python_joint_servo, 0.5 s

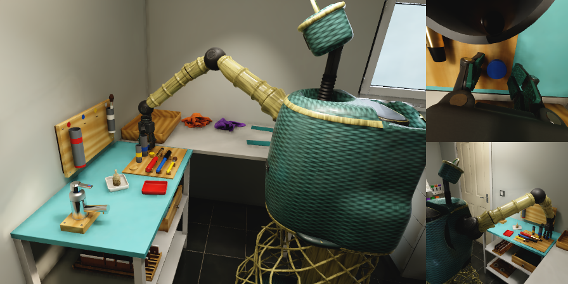R joints 122 35 9 77 -36 -48 -75, 829 -540 40, 0 0 -100, 96 -27 0, 59. Torso joints 623. Base. Camera 380 900 731, 3 -91 -40, -100 -7 7
arm.servo_j([2.138, 0.616, 0.158, 1.348, -0.626, -0.835, -1.305])
arm.gripper.move(0.059)
torso.move(0.623)
base.move(0.000, 0.000, 0.000)

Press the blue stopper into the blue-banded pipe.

arm.servo_j([2.141, 0.616, 0.157, 1.353, -0.626, -0.833, -1.303])
